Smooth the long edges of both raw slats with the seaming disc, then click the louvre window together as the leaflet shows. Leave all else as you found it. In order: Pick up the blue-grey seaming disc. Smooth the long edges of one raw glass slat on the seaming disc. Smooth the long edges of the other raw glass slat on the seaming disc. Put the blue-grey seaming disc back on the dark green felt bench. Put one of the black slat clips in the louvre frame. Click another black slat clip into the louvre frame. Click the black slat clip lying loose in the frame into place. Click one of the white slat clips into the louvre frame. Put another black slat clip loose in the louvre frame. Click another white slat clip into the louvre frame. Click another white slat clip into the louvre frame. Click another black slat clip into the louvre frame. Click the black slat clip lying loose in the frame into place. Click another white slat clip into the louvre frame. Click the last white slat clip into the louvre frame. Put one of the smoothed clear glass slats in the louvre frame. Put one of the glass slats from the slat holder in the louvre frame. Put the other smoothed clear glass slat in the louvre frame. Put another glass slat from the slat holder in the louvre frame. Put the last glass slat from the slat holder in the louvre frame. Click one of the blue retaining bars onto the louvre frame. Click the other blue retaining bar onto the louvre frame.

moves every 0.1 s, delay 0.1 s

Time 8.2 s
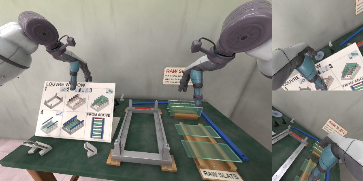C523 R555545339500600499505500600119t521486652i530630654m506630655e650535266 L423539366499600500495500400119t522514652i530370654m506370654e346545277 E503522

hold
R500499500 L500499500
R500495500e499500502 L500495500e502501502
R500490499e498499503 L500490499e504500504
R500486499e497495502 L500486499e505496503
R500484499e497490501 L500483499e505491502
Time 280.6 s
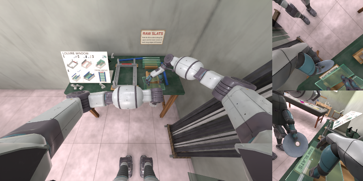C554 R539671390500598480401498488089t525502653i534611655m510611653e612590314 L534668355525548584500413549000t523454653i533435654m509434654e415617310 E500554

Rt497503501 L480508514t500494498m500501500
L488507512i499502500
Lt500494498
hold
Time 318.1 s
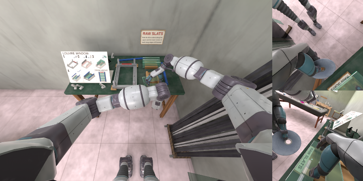C554 R539671390500598480401498488089t524501653i534611655m510611653e612589315 L538669346523569569510428569000t521453653i534435654m509436653e427626304 E500554

L497505520
L499514514
L500513508
hold
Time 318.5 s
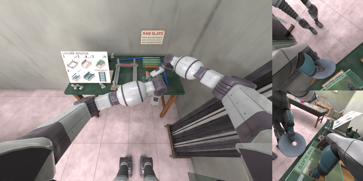C554 R539671390500598480401498488089t524501653i534611655m510611653e611589315 L536671353523570567507430571000t521453653i534435654m509436653e425625305 E500554

L501502503
hold
L501503504t494474488i498509496m498509495
L501502508t495480492i498506498m499506497
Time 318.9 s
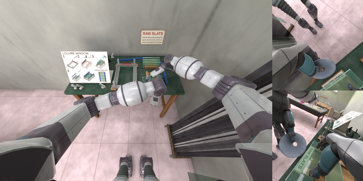C554 R539671390500598480401498488089t524501653i534611655m510611653e611589315 L536671353523570568507429571000t520453653i534435654m509436653e425625305 E500554

L501501512t496485494i499504498m500504498
L495501510t498488496i499503499m500504499
L489502506t500491497i499503499e490502497
L484504506t500493498i499503499m500504498
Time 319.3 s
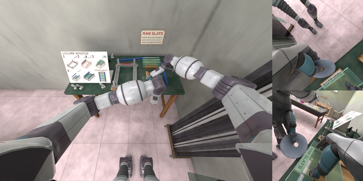C554 R539671390500598480401498488089t524501653i534611655m510611653e611589315 L534670355523570567507430571000t518453653i534434654m508433655e423624305 E500554

L483504506t501494498i499503499m500504498
L483503506
L485504506t501495499i500502500
L491504505t501495499
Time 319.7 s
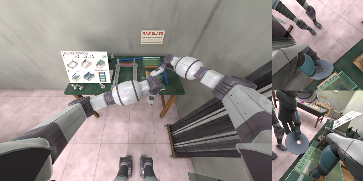C554 R539671390500598480401498488089t524501653i534611655m510611653e612589315 L528670355524570568507430571000t518453653i534433655m509433654e417624304 E500554

Li500502499m500504499
Lt501496499
hold
Lt501494498i499502499m499506497
L499504505t502487496i498506498m499510495
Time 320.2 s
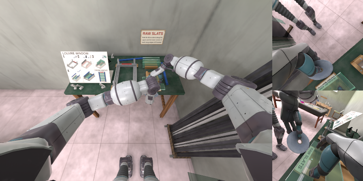C554 R539671390500598480401498488089t524501653i534611655m510611653e611589315 L527670355524570568507430571000t519453653i534434654m509433654e416624304 E500554

L499503503t503479492i498509496m498513493
L500498492501499500500
L500494481503499500500
L500491473504499499500i498508497
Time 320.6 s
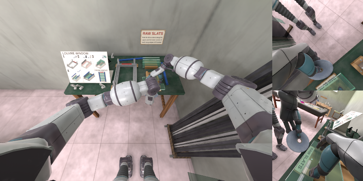C555 R539671390500598480401498488089t525501653i534611655m510611653e611589314 L527668351523568569506428569000t519452652i534435654m507434654e415625302 E500554

L500490474504499499500
L501494484
L501499496501500500500
hold
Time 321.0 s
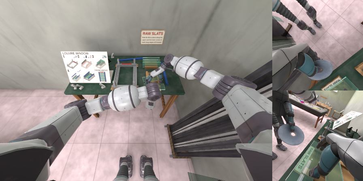C554 R539671390500598480401498488089t524501653i534611655m510611653e611589315 L527665344523565572505425566000t519452652i534435654m507434654e413626300 E500554

hold
R503511496 L504501508498494505500t504476491i497510496m500514493
R503499495 L508499513496488509500t504473489i497512495m500516491
R503496493 L511496515495485512500
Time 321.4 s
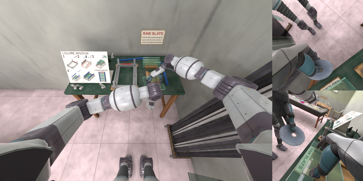C555 R540670389500598479401497488088t522502653i534611655m509611653e612589313 L527665344517567572504426567000t519452652i533435654m508434654e415626300 E500554

R502498490499500501500 L510495514496485512500e540488518
R500508490t500499500i500501500 L507499513497488509500t504472489m497517491e529481521
R499517493t500499500 L504504516498492506500e518477522
R498523498m500501500 L501510521498496503500e508478520
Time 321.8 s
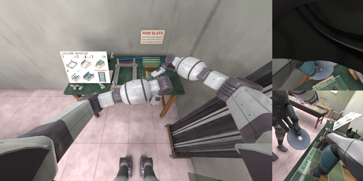C555 R539670386499598478401496488088t521503653i534611655m509611654e614590311 L529663352493571570501430571000t519452653i534436654m509434654e431619311 E500554

R500525500t500501500 L500512523499499501500e503485513
R501525498 L500512516505501500500e498495505
R503525497t496504501m498502501 L501509506511501500500
L501506502515502501500
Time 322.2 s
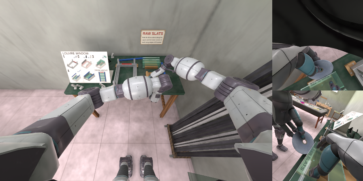C554 R539671388500598479401497488090t525501653i534611655m511610653e613590313 L529667359491566575502425566000t519453653i534435654m509434654e431615315 E500554

Rt495505501m497503503 L501504502516502501500
Rt495506501 L501504503517502501500
Rt494506500m497503503 L501504504517502501500
Rt494507500m497504503 L501503504516502501500t504471488i497510496
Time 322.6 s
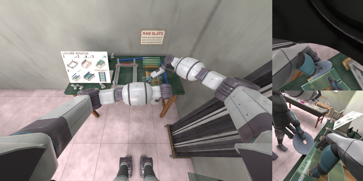C554 R539671387500598480401498488089t524502653i534611655m510611653e614590313 L529667359492547588505412547000t519454653i534436654m509434654e430616314 E500554

Rt494507500 L501503505516501501500
Rt493507500 L501503506517502501500
Rt493507500m498504503 L498503506516502501500e497507493
L483502507511501501500t503469487m498516492e483506491
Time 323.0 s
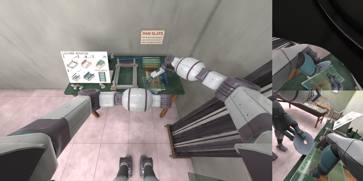C554 R539671387499598480401497488089t523503653i534611655m509612654e614590312 L529667359494527596508404528001t520455654i534435654m509433654e429618313 E500554

Rt493508500 L467500508506500500500
Rt492507501m498503503 L456499508
L460500507
Rt491507500m499502503 L494500506
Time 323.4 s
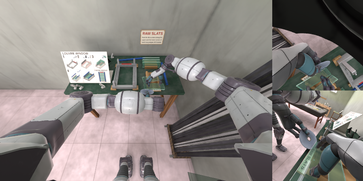C554 R540671388499598480401497489088t523503654i534611655m508612654e614590312 L515667359495524597507403525001t520454653i534435654m508432654e415617310 E500554

L533500506
Rt491508500 L559500506m499519490
Rt491509500 L565500505
Rm499505502 L564500504
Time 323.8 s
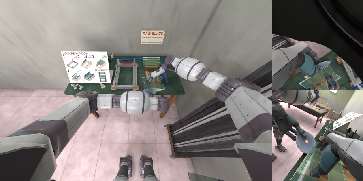C554 R539671388499598480401496489088t523503653i534611655m509611655e614590312 L528668360493524597508403525001t519454653i534435654m508431655e426619311 E500554

Rt490508500 L555499504
L515499505
Rt490508499m500504502 L472499505
L443500506
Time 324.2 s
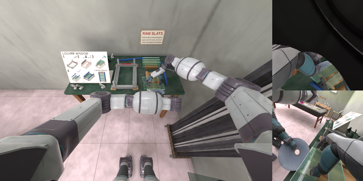C554 R539671388499598480401497489087t522505654i534611655m508613655e613590312 L541668360493524597508403525001t520454653i534435654m507431655e444620312 E500554

Rt490506499 L436499507
Rm500502502 L437500507
Rm500502502 L447500507t502471488m500518491
Rt490507500 L486500507m500519490
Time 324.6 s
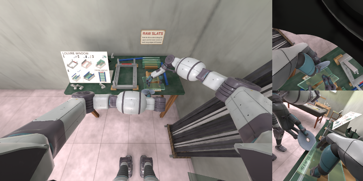C554 R540671388499598480401497490087t521505653i534611655m509612655e615590312 L516667359495524597508403524001t520454653i534435654m507432654e416617310 E500554

L529500506
Rm499503502 L558500505
Rt491508500 L565500504i498510496m499521488
Rm499505502 L564500504
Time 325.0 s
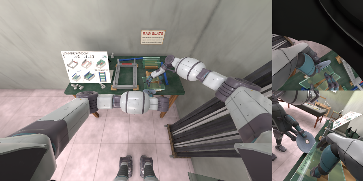C554 R539671388499598480401497489087t520504653i534611655m509611654e614590312 L532668360493524597508403524001t519454653i534434654m509431655e432620311 E500554

L554500504
R501526497t492506500 L515499504t500471488m495523486
L472499505i496510496m495522487
L444500506
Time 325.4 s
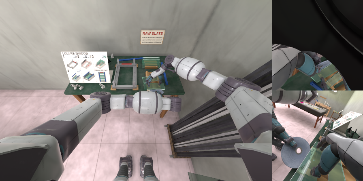C554 R539671388499598480401497489086t520506653i534611655m509613654e613590312 L539667359493524597507403525001t520454653i534434654m509431655e439620311 E500554

L436500507m498520489
Rt493505499 L437500507
L447500506i498511495m501518490e449489497
L486501506
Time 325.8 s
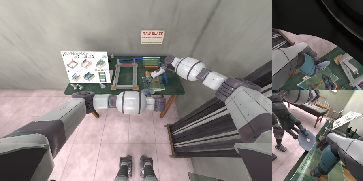C554 R539671388499598480401497489087t520504653i534611655m509612654e615590312 L516667359495524597508403524000t518454653i533434654m505431655e416617310 E500554

L529501506i498510496m502520489
Rt494506500 L558501505
L564500504
Rm500505502 L564500503
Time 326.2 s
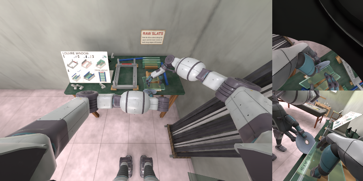C554 R539671388499598480401497489087t520504653i534611655m509611654e615590312 L529667360494524597508403524000t518453653i534434654m505431655e426618311 E500554

Rt494506501 L554500503
Rt494506501 L515500504
L471500505
L443500506
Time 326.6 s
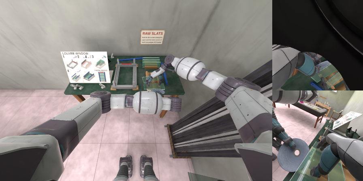C554 R539671388499598480401497489086t521505653i534611655m509613654e613590312 L541667360493524597509403524001t518453653i534434654m505431655e444620312 E500554

Rt494504500 L436500506
L438500506
Rt495505500 L447500506
Rm499505503 L486500506
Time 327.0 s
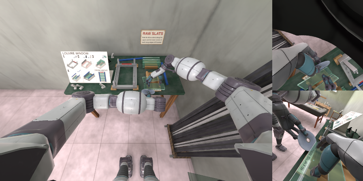C554 R539671388499598480401497489087t521504654i534611655m509611654e615590312 L519667359495524597508403524000t518453653i534434654m505431655e421618311 E500554

L525501506
L535501505
Lt502473489m502521488
Rm499506502 L503501505
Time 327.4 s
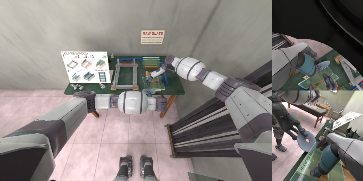C554 R539671388499598480401497489086t521505653i534611655m509612655e614590312 L523667360494523597508403524000t519453653i534434654m506431655e423618311 E500554

hold
L503501506m499520489
L522501506
Rt496505500 L546501506t500473489m500522488
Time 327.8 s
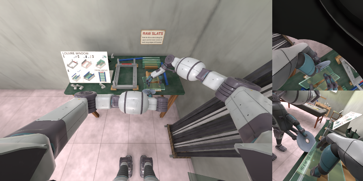C554 R540671388499598480401497489087t521504653i534611655m509611655e615590312 L527667360494524597508403524001t518454653i534434654m503431654e427619311 E500554

L561501506
Rm499507502 L556501504
L516500503
L471500504
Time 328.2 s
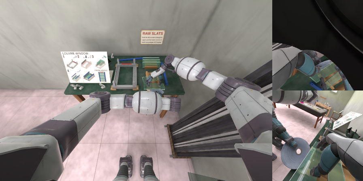C554 R539671388499598480401497489086t521506653i534611655m509613655e613590312 L544667360493524597508403524001t519454653i534434654m506431655e444620312 E500554

Rt496503500 L442500506
L436500506
L437500506
Rt496504500 L447501506
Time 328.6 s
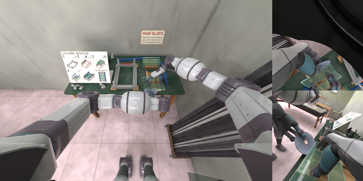C554 R540671388499598480401497489087t521504653i534611655m509611655e615590312 L521667359495524597507403524001t519454653i534434654m506431655e421618310 E500554

Rt496504500 L486501506
L529501505t499473489m501522487
Rt496504500m499506502 L557501504
Rm500508502 L564501504
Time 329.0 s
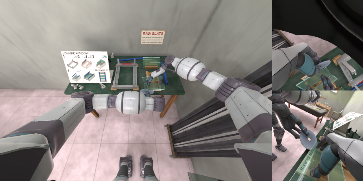C554 R540671388499598480401497489087t521503653i534611655m509611654e615590312 L526667360494524597508403524001t518454653i534434654m507431655e427619311 E500554

L563501503
L554500503m500523486
L515500503
L472500504
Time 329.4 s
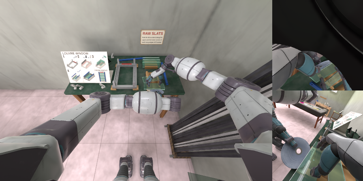C554 R539671388499598480401497489087t521505653i534611655m509612654e614590312 L544667360493524597508403524001t519454653i534434654m508430655e444621311 E500554

Rt496503501m499506502 L443500505m499522487e442493503
L436500506
Rt496502501 L437501506m499523486
L446501506
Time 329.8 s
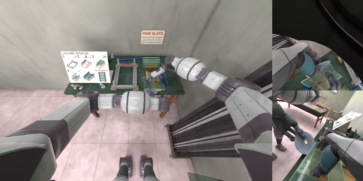C554 R539670388499598480401497489087t521504653i534611655m509611654e615590312 L522667359495524597507403524001t519454653i534434654m507431655e421618311 E500554

L485501506
Rt496503500 L529501505m499522487
L558501504m499524485
L565501504
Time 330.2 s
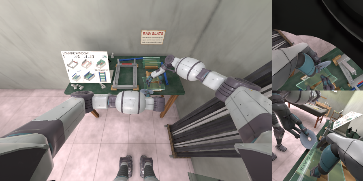C554 R540670388499598480401497489087t521503653i534611655m509610654e615590312 L526667360494524597507403524001t518454653i534434654m509430655e427619311 E500554

L563501503
Rm499508502 L560500503
L553500503501505496500t501474490
L547500504501510492500
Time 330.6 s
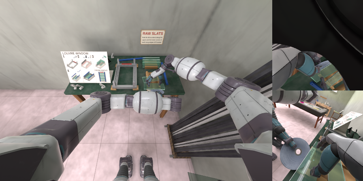C554 R539670388499598480401497489087t521505653i534611655m509612654e614590312 L549667360494524597506403524001t518454653i534434654m508430655e449620312 E500554

L542501505501513489500
L535501505502513489500
L502501505502509493500
Rt497502500 L467500504
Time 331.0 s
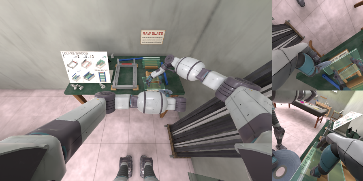C554 R539670388500598480401497489087t521505653i534611655m509612654e614590312 L562668360509524597498403524001t517454653i534435654m508430655e451620311 E500554

L443500505t502474490m499523487
L437500506
L437501507
L446501506
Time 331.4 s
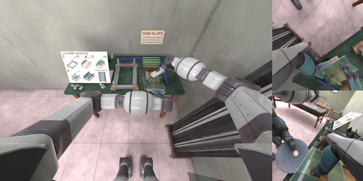C554 R539670388499598480401497489087t521505653i534611655m509612654e614590312 L539667360513524596497403524001t519454653i534435654m508430655e425619311 E500554

L485501506502499500500
Rt498501500 L528501505
L557501504i497509497m498526484
Rt498503500 L564501504
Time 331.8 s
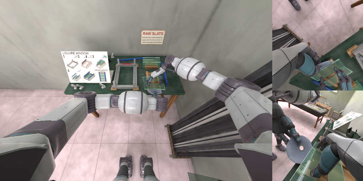C554 R540671388499598480401497489087t521503653i534611655m509611654e615590312 L543668360512523596497403524001t518454653i534435654m509430655e430619311 E500554

Rm499509502 L563500504
L554500503
L515499503
L472500504
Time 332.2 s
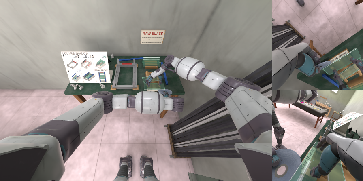C554 R539671388499598480401497488087t521505653i534611655m509612654e613590312 L561668360511524597498403524001t518454653i533435654m508430655e448620311 E500554

L443500506t503474490i498509496m499524485
Rt498500501 L436500506
L436501506
Rm499508503 L446501506
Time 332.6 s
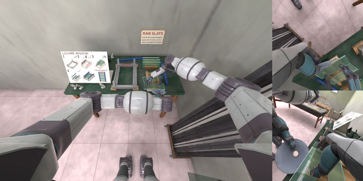C554 R539670388499598480401497488087t521504653i534611655m509611654e614590312 L539667360513524596497403524001t519454653i533435654m508431655e425619311 E500554

L486501506
L529501505
L557501504t502474490m498526484
L564500504
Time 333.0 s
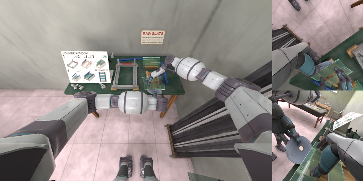C554 R539670388499598480401497488087t521503654i534611655m509610655e615590312 L543668360512523596497403524001t518454653i533435654m509430655e430620311 E500554

Rm498511502 L563500503e561501503
L554500503i498508497m497525484
L515499504
Rm498510501 L471500504
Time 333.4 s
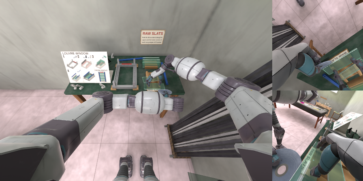C554 R539670388499598480401497488086t521505654i534611655m509612655e613590312 L561668360511524597497403524001t519454653i534434654m509430655e448620312 E500554

Rt499501500 L443500506
Rt499499500m499508501 L440500506
L460501506
hold
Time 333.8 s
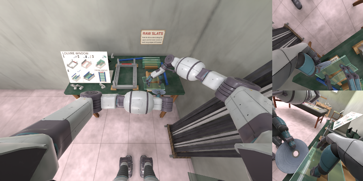C554 R540671388499598480401497488088t521504653i534611655m509612654e615590312 L542667360513524596497403524001t519454653i534434654m509430655e429619311 E500554

Rt499501500
hold
Rt499501500m499506502 L495501505
L475500506
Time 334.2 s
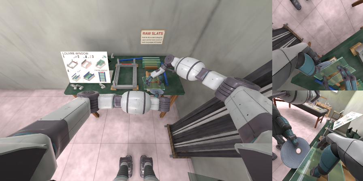C554 R539671388500598480401497488089t521504653i534611655m509615654e614590312 L541668360513523596497403524001t519454653i534434654m509430655e427619311 E500554

Rm499504502 L461501506
L486501506
Rm499503502 L528501505
Rm499503502 L557500504
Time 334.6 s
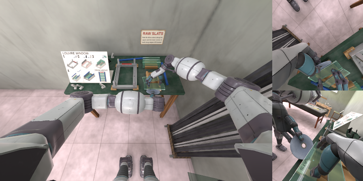C554 R540671388499598480401497488090t521502653i534611655m509613654e615590312 L537668360513523596497403524001t519454653i534434654m509430655e425618311 E500554

L565500503
Rt499504501 L564500503
Rm499503502 L554500503
Rt498503501m499502503 L514500503
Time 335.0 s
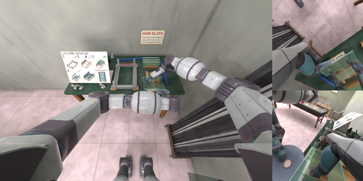C554 R539671388499598480401497488089t521503653i534611655m509614654e614590312 L560668360511523597498403524001t519454653i534434654m509430655e448620312 E500554

Rm499501503 L471500504
L444500505i499507497m497525485
Rm499499502 L437500506
Rm499499501 L437501506
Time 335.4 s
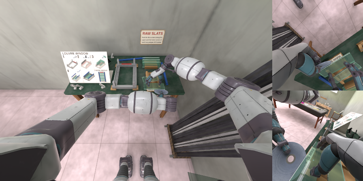C554 R539670388499598480401496488089t521504654i534611655m509614655e614590312 L545667360513524596497403524001t520454653i534434654m509430655e431619311 E500554

Rm499499501 L446501506
L486501506
L529501505
Rt499505500m499499502 L557501504t501475490i498506498m497525484
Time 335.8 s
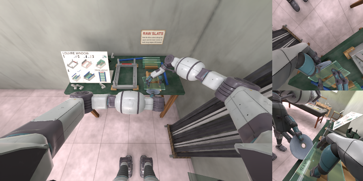C554 R540671388499598480401497488090t521501653i534611655m509612654e615590312 L537668360513523596497403524001t519454653i535435654m510430655e425619311 E500554

L564501504m497527483
Rt499507500 L564500503
L554500503
L515500503
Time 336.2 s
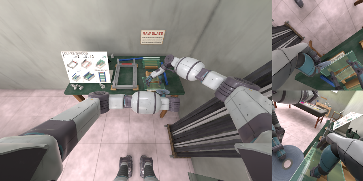C554 R539671388499598480401497488090t521503653i534611655m509614654e614590312 L560668360511523597498403524001t518454653i534434654m508430655e448620311 E500554

Rm499498502 L472500504
Rt498506501m499497502 L444500505m499524485
Rm499495502 L436500506e437493501
L437501506
